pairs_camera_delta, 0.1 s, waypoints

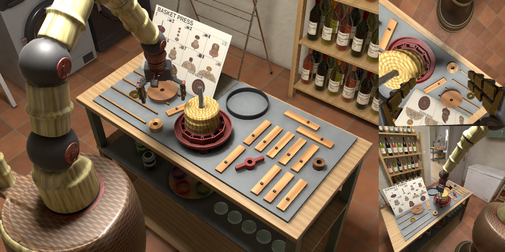R -95 -99 1694, 8 63 78, -100 1 10, 132. Base. Camera 1315, -7 -70 -71

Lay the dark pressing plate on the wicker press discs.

position x=-20 y=-41 z=+116 rotation rx=-0.9 ry=+3.3 rz=+4.2 | base forward=+0 left=+0 turn_left=+0.0
